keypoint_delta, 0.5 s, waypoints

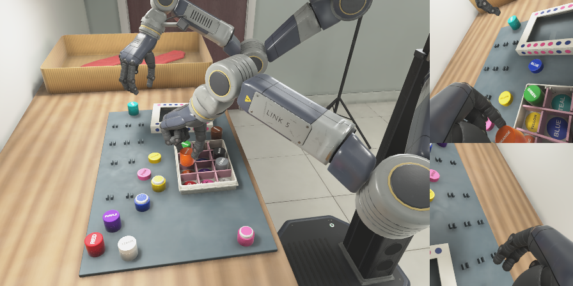R -195 402 845, 0 100 0, -65 0 -76, 40, tips 15 19 124, 24 74 125, 6 74 125, -9 40 66, -21 39 59. L -50 429 584, 0 100 0, 81 0 -58, 15, tips 15 -26 124, 15 -67 125, 6 -45 62, -10 -43 56, -22 -41 51. Base. Camera 513, 1 57 82, 100 -3 0

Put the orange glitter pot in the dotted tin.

R500500500t500500500i500500500m500500500r500500500l500500500 L500504499489500508513500491t501489497i502511497m500500500r500501500l500500500 B500500500
